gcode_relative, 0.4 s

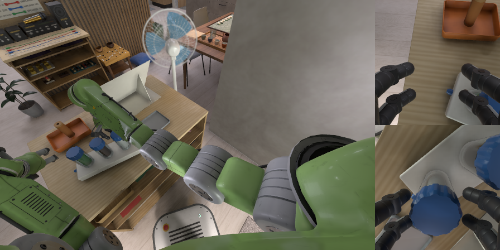R 534 202 150, -1 0 -100, 36 93 0, 60, tips 19 -39 146, 18 38 146, -18 39 146, -18 -39 146. L 447 471 192, 52 35 -78, 56 -83 1, 55, tips 18 35 147, 18 -36 146, -18 -35 147, -18 36 147. Base. Camera 104 -18 713, 56 -16 -81, -28 -96 0

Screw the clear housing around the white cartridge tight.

T1 G91 G1 X-0.3 Y-0.3 Z0.0 A0.4 B-0.3 C46.9 S60.8
T2 G91 G1 X0.0 Y0.0 Z0.0 A0.0 B0.0 C0.0 S55.3
